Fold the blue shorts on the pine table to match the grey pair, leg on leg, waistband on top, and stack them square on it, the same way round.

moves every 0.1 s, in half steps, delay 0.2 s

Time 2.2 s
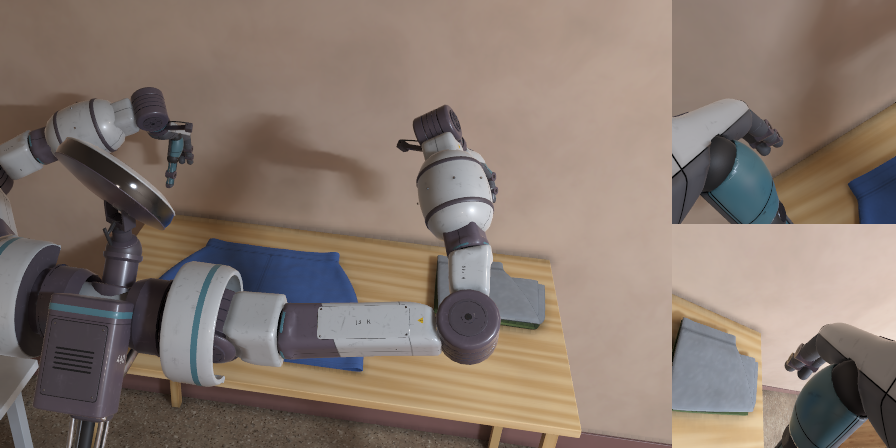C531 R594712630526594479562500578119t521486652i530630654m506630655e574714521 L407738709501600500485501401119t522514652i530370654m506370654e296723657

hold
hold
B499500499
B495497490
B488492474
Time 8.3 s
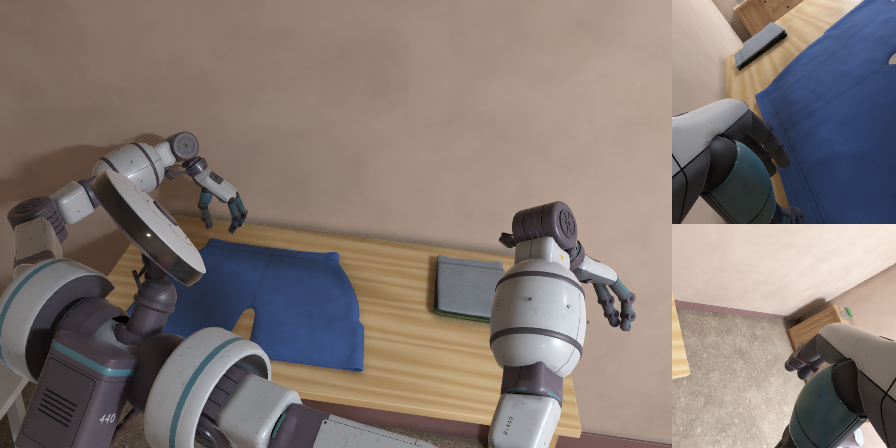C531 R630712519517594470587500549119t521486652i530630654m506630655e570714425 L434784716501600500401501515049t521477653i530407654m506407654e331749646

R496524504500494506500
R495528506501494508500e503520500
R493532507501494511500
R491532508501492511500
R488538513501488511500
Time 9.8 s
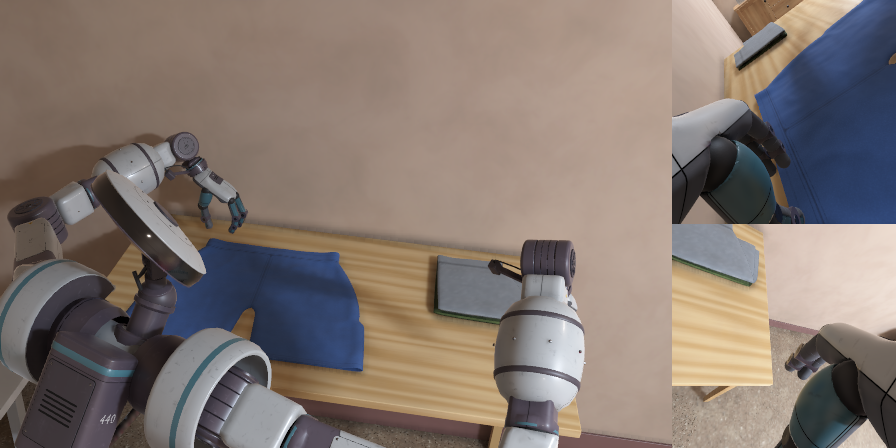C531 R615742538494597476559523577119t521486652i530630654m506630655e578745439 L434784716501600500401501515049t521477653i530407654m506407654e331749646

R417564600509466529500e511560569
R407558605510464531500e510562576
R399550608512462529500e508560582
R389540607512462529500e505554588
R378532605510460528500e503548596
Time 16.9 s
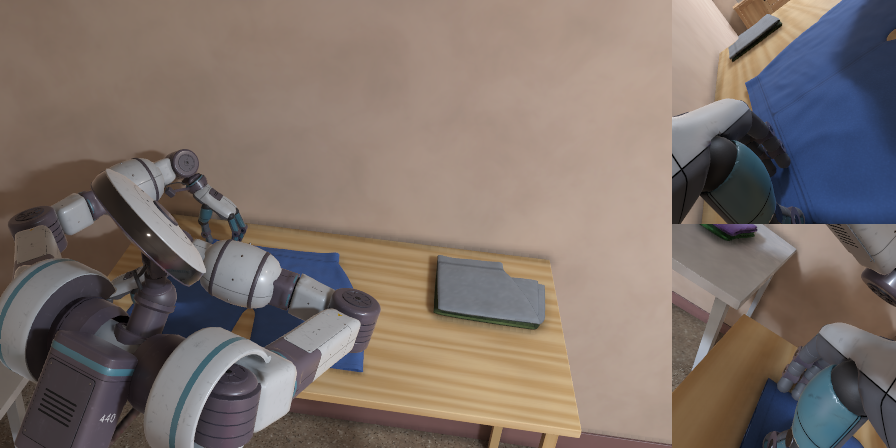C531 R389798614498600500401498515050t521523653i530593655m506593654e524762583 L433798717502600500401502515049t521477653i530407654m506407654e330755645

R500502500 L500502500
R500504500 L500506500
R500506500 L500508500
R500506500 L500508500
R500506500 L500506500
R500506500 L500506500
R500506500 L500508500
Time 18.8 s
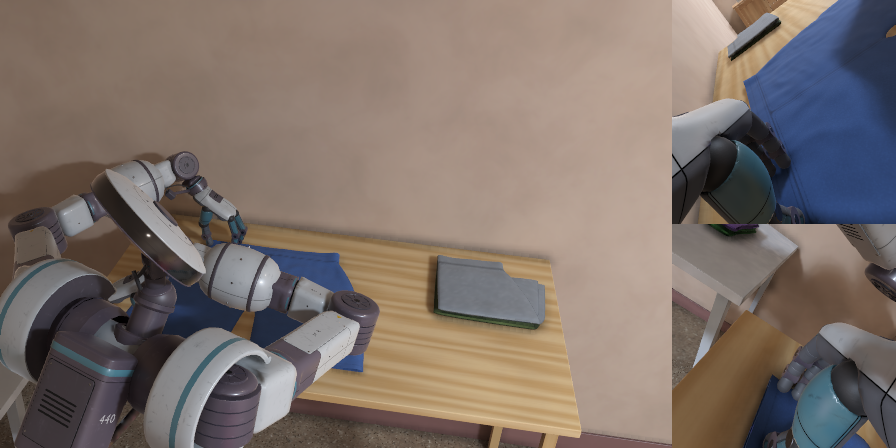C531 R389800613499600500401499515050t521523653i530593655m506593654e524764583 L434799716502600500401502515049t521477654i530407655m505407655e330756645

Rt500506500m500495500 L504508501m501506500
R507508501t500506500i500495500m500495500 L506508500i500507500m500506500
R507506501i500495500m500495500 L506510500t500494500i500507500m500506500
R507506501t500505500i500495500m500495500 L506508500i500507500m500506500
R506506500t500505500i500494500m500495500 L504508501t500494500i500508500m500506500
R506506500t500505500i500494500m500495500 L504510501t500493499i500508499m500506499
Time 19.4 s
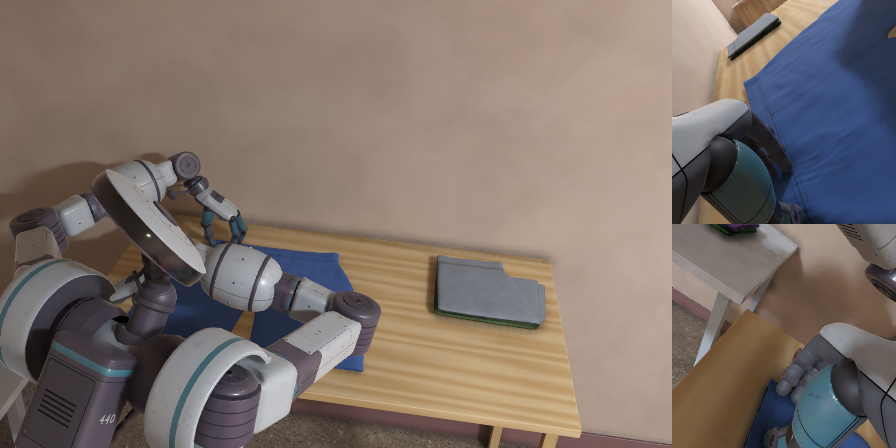C531 R390800613499600500401499515037t521528654i530586655m506587655e525764582 L435799716502600500401502515036t521472654i530415655m505415655e331756645

R507506501t500506500i500494500m500495500 L504510501t500493499i500508499m500506499
R507506501t501506500i500494500m500495500 L504508501t500494499i500508499m500505500
R507508501t501506500i500494500m500495500 L504508501t500495500m500504501
R507508501t500506500i500494500m500495500 L504508501t500496500i500506500m500504500
R507506501t500507500i500494500m500495500 L504508501t500496500i500506500m500505500
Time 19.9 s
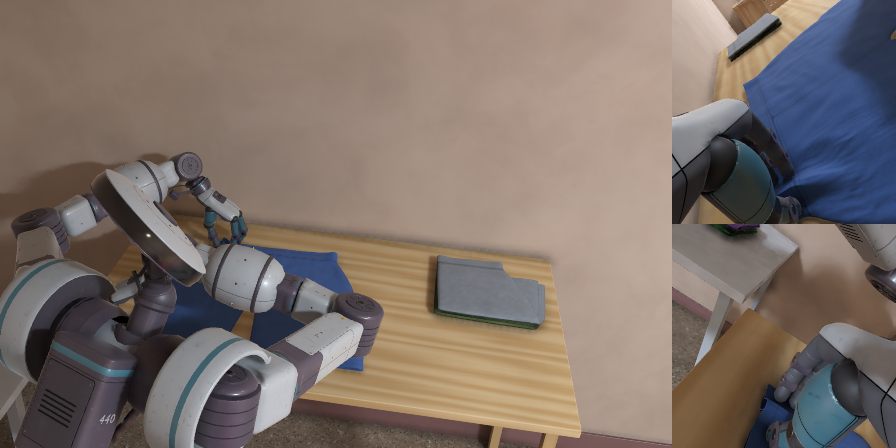C531 R392800613499600500401499515023t521534654i530577655m506579655e527764581 L436799716502600500401502515020t521464653i530424655m506424654e332756645

Rt500507500i500494500m500495500 L504510501t500495500i500506500m500505500
R504508501t500507500i500493500m500494500 L506510500t500494500i500508499m500505500
R506508500t501508499i500493499m500494499 L506510500t499494500i500508499m500505500
R507506501t501508499i500492499m500494500 L504508501t499494500i500507499m500506500
R507508501t501503499i500493499m500495500 L506510502t499498499i500507499m500505500
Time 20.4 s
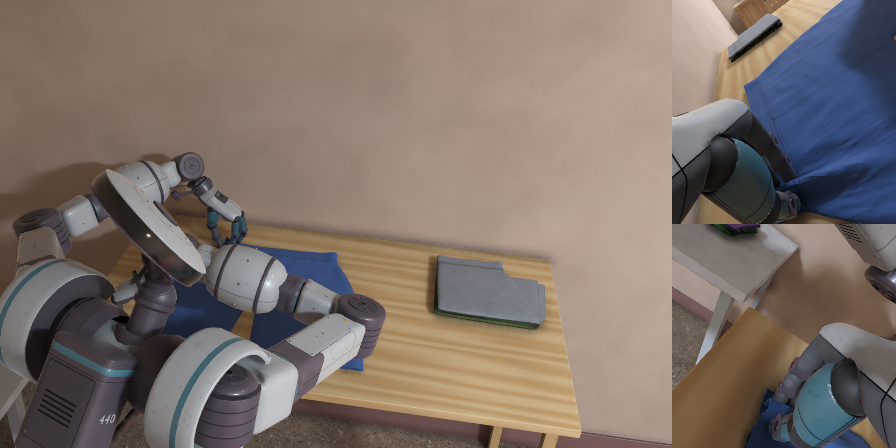C531 R393800613499600500401499515008t521542654i530568656m506571655e528764580 L438799716502600500401502515008t522459654i530432655m506431655e333756646

R507508501m500495500 L507510501i499505499m500506499
Rt501502499i500497499m500494500 Lt500491498i499505498m500503499
Rm500495500 L501508501t501479494i499511495m501505497
Rt501508498i500494498m500499499 Lt502468490i499516493m501507496
Rt502520494i499488495m500497497 Lt503465487i499518491m501509495
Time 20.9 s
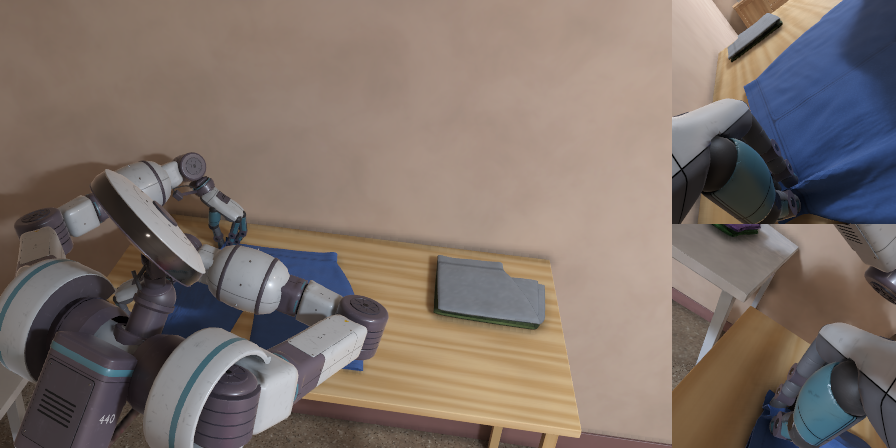C531 R394800613498600500401498515001t520542654i530563655m506564655e529764579 L439799716502600500401502515004t522461654i530438655m505436655e334756646

Rt504530489i499482492m500494495
R501506501t504533488i499480491m501492496 L501510501t503465487
R501506501
hold
Rm500494497 L501508501
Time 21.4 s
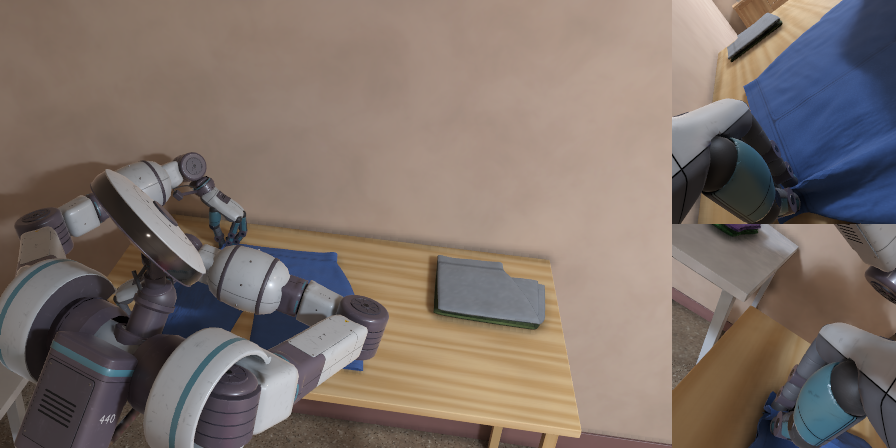C531 R395800613498600500401498515000t520544654i528562655m506561652e529764579 L439799716502600500401501515001t522459654i529439654m506437654e334756646

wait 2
R503494503500502503500 L501502501
R504480504 L503494500
R507466504502502504500 L504486498500502503500
R508456499502500504500 L506478500
R513450498500500506500 L506474500502500504500
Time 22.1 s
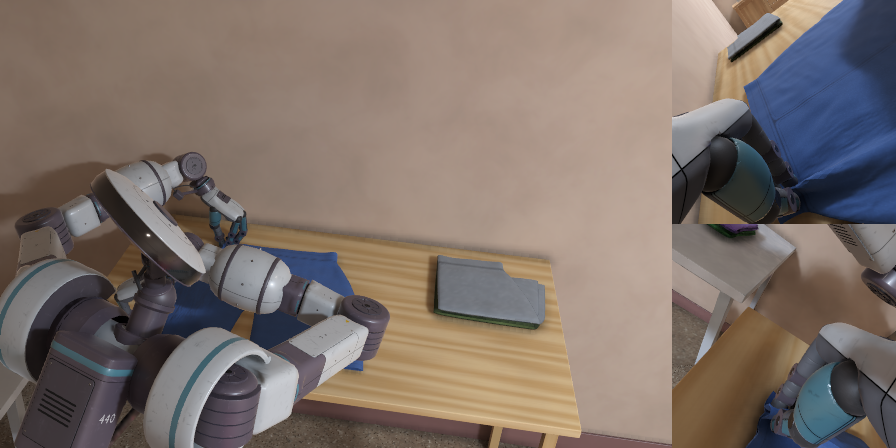C531 R395796613497600501401497516000t520545654i529563655m506561653e530763579 L439798716501600500401501516001t522459654i529438654m506437654e334756646

R515446498 L507472498502500504500
R518444497499500504500 L510470498500500506500
R522442496502500504500e522472493 L513470498500500506500
R528442495500500506500e526474488 L514470499500500506500
R531440495500500506500e529474485 L518470497500500506500m500508496
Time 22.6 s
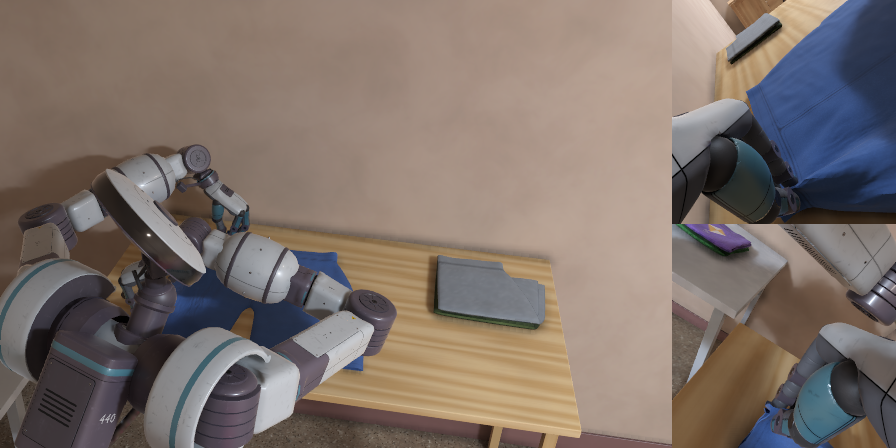C531 R399784613493600501401493516000t520545654i529563655m506561653e534758578 L441792715497600500401497516001t522459654i529438654m506437654e337753648

R534444495500500506500 L520470499500500506500
R539444495500500506500 L521472497502500507500
R541446493 L521472497502500507500i499519492m501508496
R543448493502500504500 L524472494
R543454493502500504500 L524474497502500504500
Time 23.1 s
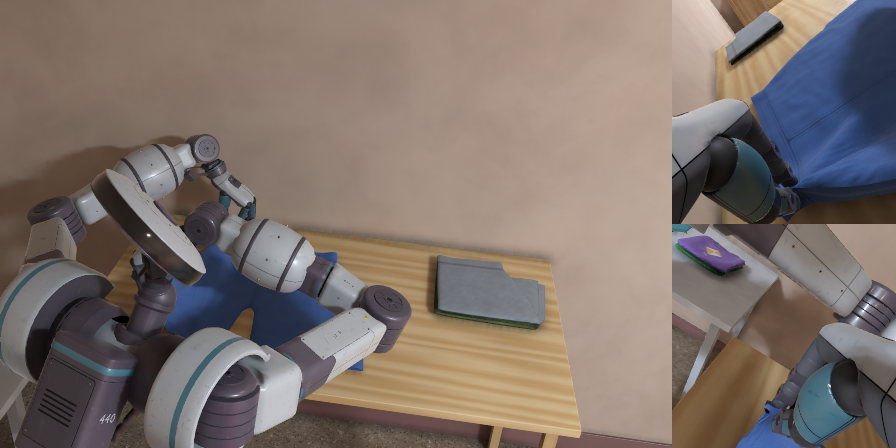C531 R407770612488599502402488516000t520545654i529563655m506561653e542753573 L445784715492600501402492516001t522459654i529438654m505438654e343749650

R546458493500500506500 L524478497500500506500t502465487e525480508
R546462493 L525480496500500506500
R546466493499500504500 L525482496500500506500i498520491
R542470492499500504500 L522484496502500504500
R539474495 L521486497502500504500
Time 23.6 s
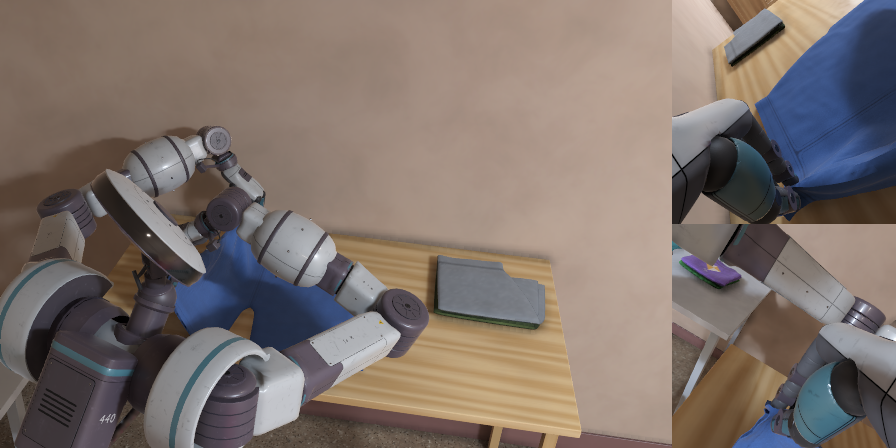C531 R418758610484599503402484515000t520545654i529563655m506561653e550751566 L451779714488599501402488516000t523458654i531437655m505438654e349745652

R535478494500500503500e525492474 L518490497502500504500m501508496
R529482494 L515490498
R518490497 L510494498
Lm502508496
R499500501
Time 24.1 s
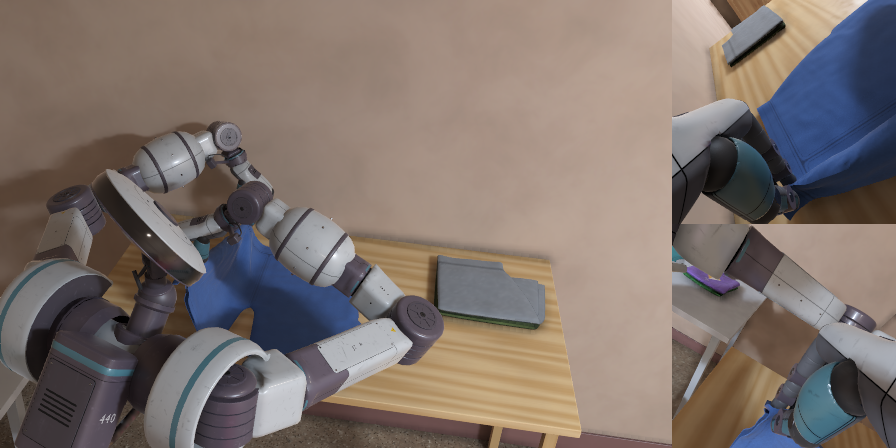C531 R427753609481598503403481516000t520545654i529563655m506561653e556750560 L456775713485599502402485515000t522457654i528435655m505439654e353743654

hold
hold
hold
hold
hold
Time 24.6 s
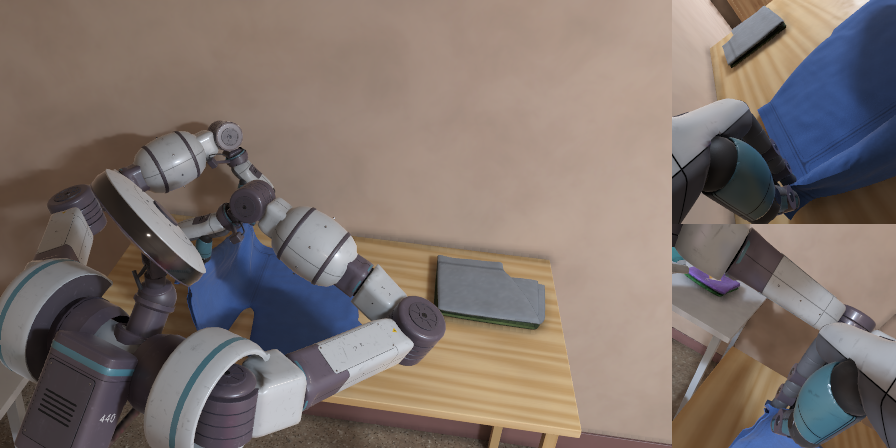C531 R428753609482598503403481516000t520545654i529563655m506561653e555750561 L456775713485599502402485515000t522457654i528435655m506438654e353743654

hold
hold
hold
hold
hold
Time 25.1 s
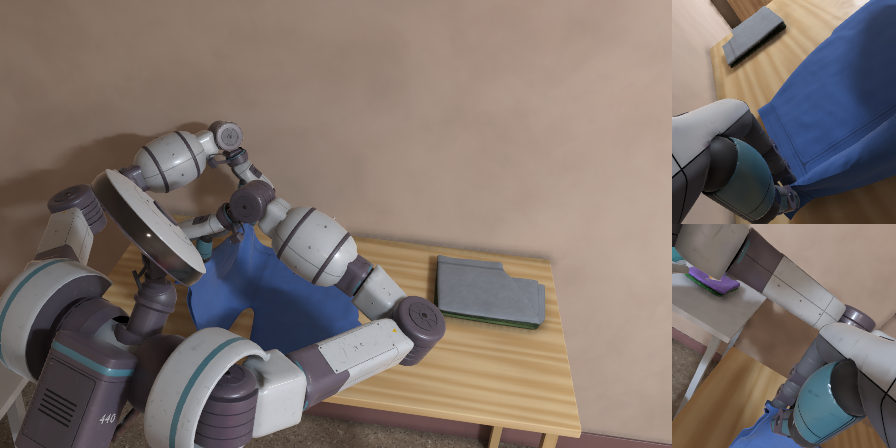C531 R428753609482598503403481516000t520545654i529563655m506561653e555750561 L456775713485599502402485515000t522457654i528435655m506438654e353743653

hold
hold
R511490496501500501500 L506492500500500503500
R524480494500498503500 L513486498500500506500
R535478494500498503500 L520484496
R538482493500500503500 L520490496502500504500
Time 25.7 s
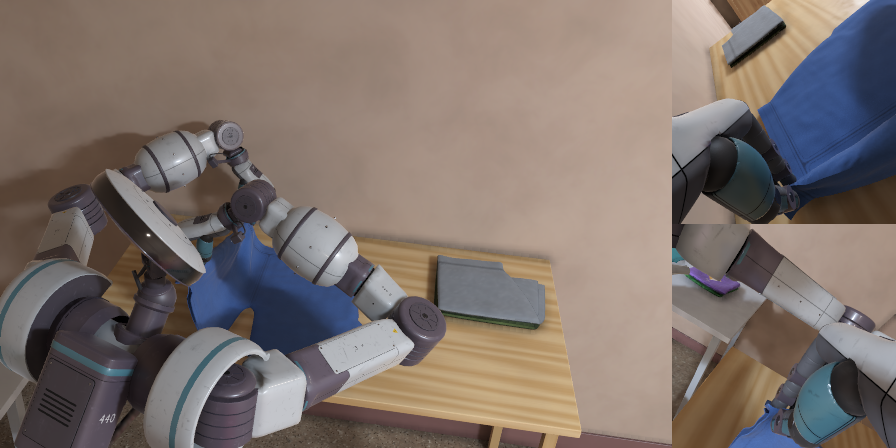C531 R429751609481598503403481515000t520545654i529563655m506561653e557750559 L457774713484599502403483515000t522457654i528435655m506438654e355742654

R541484493500500503500 L520492496502500504500
R542484492500500503500 L522490496502500504500
R549486493500500503500 L528490495502500504500
R552486490502500504500 L528492495502498504500
R556488491502500504500e528506456 L529494494500500506500
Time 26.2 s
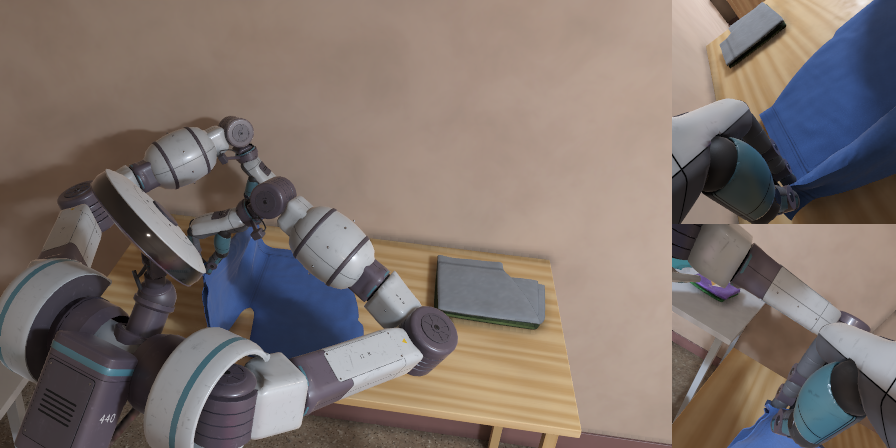C531 R440746607478597503404478515000t520545654i529563655m506561653e562752552 L462771712480598503403480515000t522457654i528435655m506438654e361740655

R557488489499500504500e528504453 L530494497500500506500
R560490492499500504500e527506452 L531494495500500506500
R562494491 L534496495502500504500
R563498489502500504500 L535500494502500504500
R565500490500500506500 L535500494502500504500
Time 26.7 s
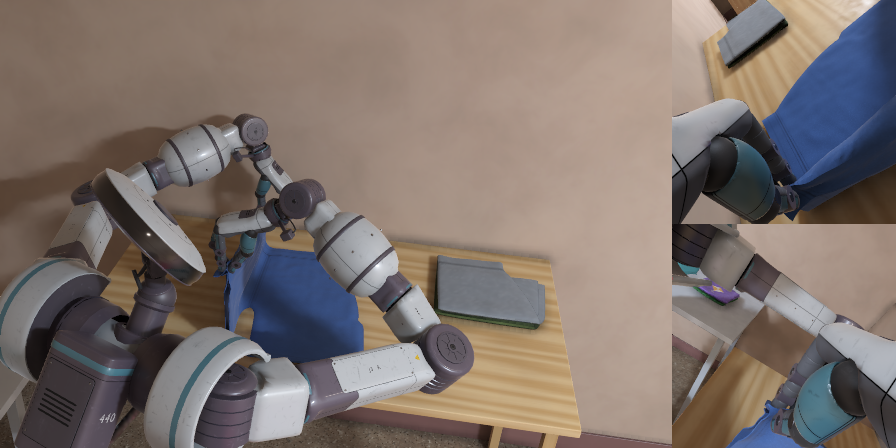C531 R455744605474596504405474515000t520545654i529563655m506561653e569754540 L470770711476597503404476515000t522457654i528435655m506438654e369738656

R569504489500500506500 L534502495502500507500
R567508487499500504500 L535502494502500507500
R566510489500500503500e521512443 L538504493502500507500e540486500
R566512489500500503500e519512445 L537506495
R566516489502500504500e516514445 L534508495502500504500
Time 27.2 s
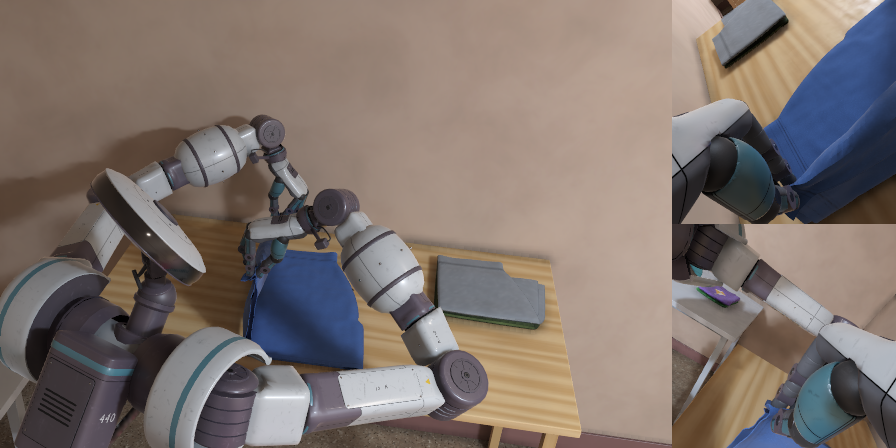C531 R471745603469595505406469515000t520545654i529563655m506561653e575759526 L479771709471596504406471514000t522457654i528435655m506438654e379736656

R565522490500500506500e514520445 L532512494502500507500
R563524492500500506500e511518448 L534512495502500507500
R562528491499500504500e509520447 L535512494500500506500
R559530488500500503500e507518450 L531514495500500506500
R555530490500500503500e506518454 L529516494503500505500
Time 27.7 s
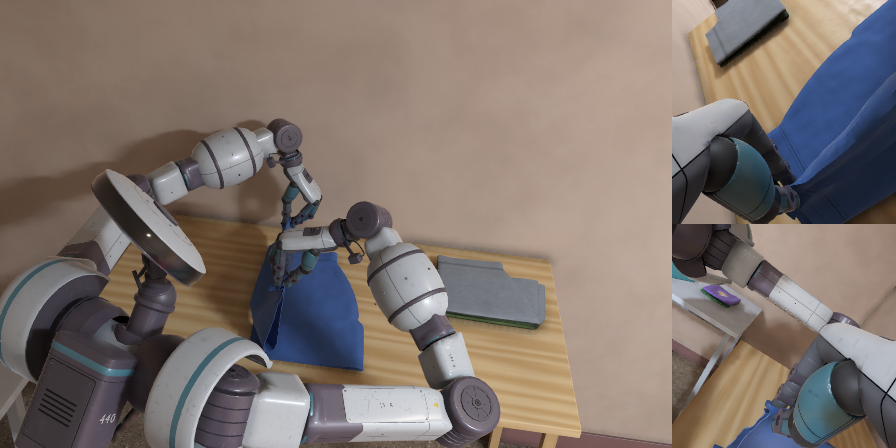C531 R487751600465593505408464514000t520545654i529563655m506561653e578764512 L487773708466594505407466514000t522457654i528435655m506438654e389735655

R553534491500500506500e504516456 L528516495503500505500
R549536493 L525518496502500504500
R546538493500500503500 L524516497500500506500
R541538493500498503500 L522520496
R538536493502500504500 L521518497502502504500
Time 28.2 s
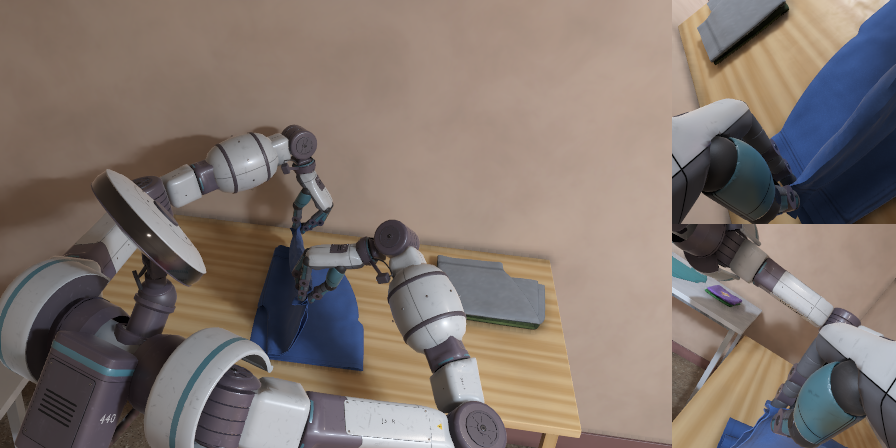C531 R500759599461592506409461514000t520545654i529563655m506561653e579768501 L494777707462592506409461514000t522457654i528435655m506438654e398735654

R535538494502500504500 L518520497502502504500
R532536494500500503500 L517518496502500504500
R529536494500500503500 L515518498502500504500
R525534496500500503500e499506477 L513518498502500504500
R521532497500500503500 L513516498
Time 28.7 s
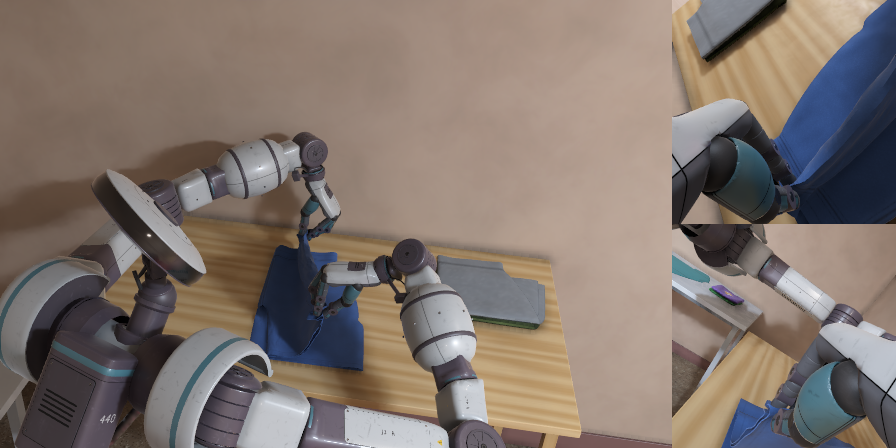C531 R509768597458590507411457513000t520545654i529563655m506561653e579773494 L499782706458591507410458514000t522457654i528435655m506438654e404736653

R518530497 L508514499500500503500
R514526496499500501500 L508514499500500503500
R510516498
hold
hold
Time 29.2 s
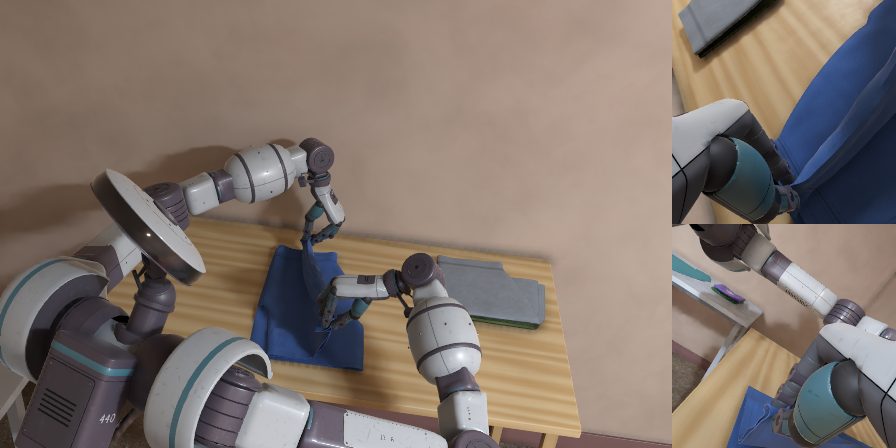C531 R513776597456589506412455513000t520545654i529563655m506561653e578775490 L501786706456590507411456514000t522457654i528435655m506438654e408737652

hold
hold
L500502500
hold
hold
